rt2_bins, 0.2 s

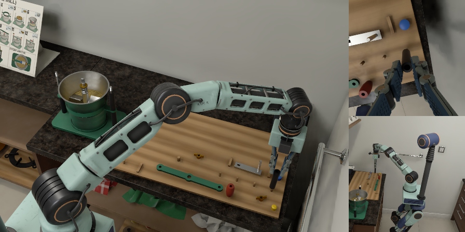R 473 -487 950, -1 -2 -100, 4 -100 2, 18. Base. Camera -432 -477 2013, 66 25 -71, 38 -92 2

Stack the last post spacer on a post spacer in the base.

0 129 149 149 128 128 128 254 128 128 128
